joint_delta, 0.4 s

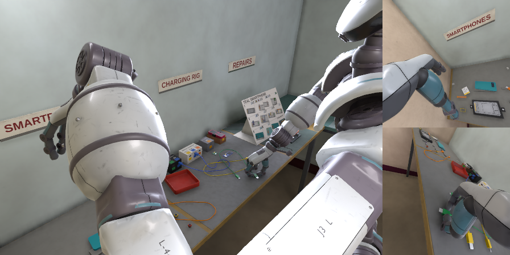R joints 53 87 -101 121 -10 -11 70, 346 -373 -2, 5 4 -100, 79 60 6, 4, tips 24 39 132, 27 72 135, 8 55 79. L joints 68 70 -36 117 63 -91 45, 621 414 488, 0 0 -100, -99 -17 0, 119, tips 22 14 152, 30 -130 154, 6 -130 154. Torso joints 557. Base. Camera 137 771 825, 41 -80 -44, -89 -46 0

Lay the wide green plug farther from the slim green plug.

R519516495518567499437496t501504499i501495498m500500500 L500501500500500500500500 B500500500
